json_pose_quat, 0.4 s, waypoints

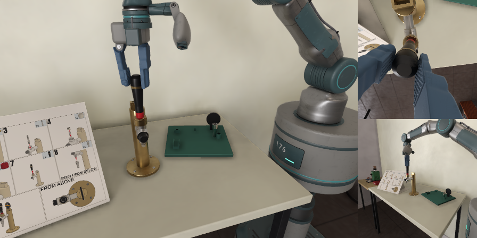R 714 -32 340, 0 0 -100, -87 49 0, 32. Base. Camera 823 519 497, -32 -84 -43, -93 36 -2
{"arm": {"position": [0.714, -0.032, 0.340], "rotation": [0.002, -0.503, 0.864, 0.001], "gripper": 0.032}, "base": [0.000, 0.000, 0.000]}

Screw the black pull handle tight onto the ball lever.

{"arm": {"position": [0.725, -0.024, 0.339], "rotation": [0.001, -0.069, 0.998, 0.005], "gripper": 0.023}}
